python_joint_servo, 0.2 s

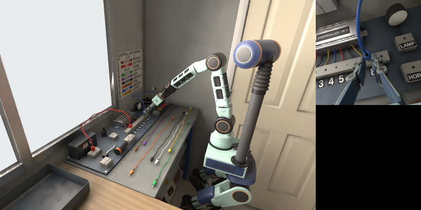R joints 8 12 -7 120 51 13 -60, 589 -93 86, 64 0 -77, 0 -100 0, 16. Torso joints 230. Base. Camera 47 1017 678, 35 -85 -40, -92 -39 3
arm.servo_j([0.134, 0.210, -0.118, 2.099, 0.884, 0.233, -1.052])
arm.gripper.move(0.016)
torso.move(0.230)
base.move(0.000, 0.000, 0.000)

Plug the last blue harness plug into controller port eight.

arm.servo_j([0.166, 0.231, -0.084, 2.097, 0.934, 0.217, -1.105])
arm.gripper.move(0.000)
